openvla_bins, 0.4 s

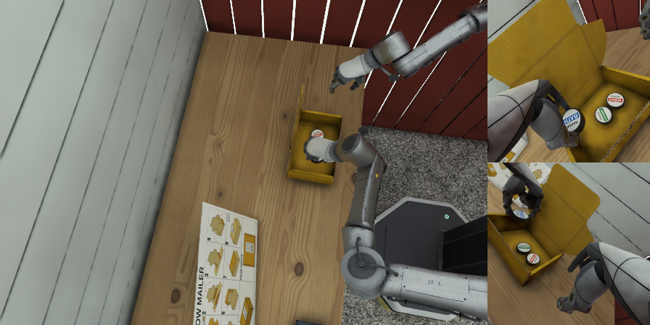R 346 -255 1384, -2 35 94, -99 12 -6, 37, tips 13 14 134, 16 87 136, 7 47 80, -11 44 71. L 245 -24 1332, 7 33 94, 89 41 -21, 29, tips 13 -19 134, 17 -80 135, 7 -48 68, -11 -46 60. Base. Camera 1388, -7 -33 -94

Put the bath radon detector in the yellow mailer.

129 127 128 128 128 128 90 128 128 128 128 128 128 128 128 128 128 128 128 131 142 180 128 128 128 35 128 128 128 128 128 128 128 128 128 128 128 128 128 128 128
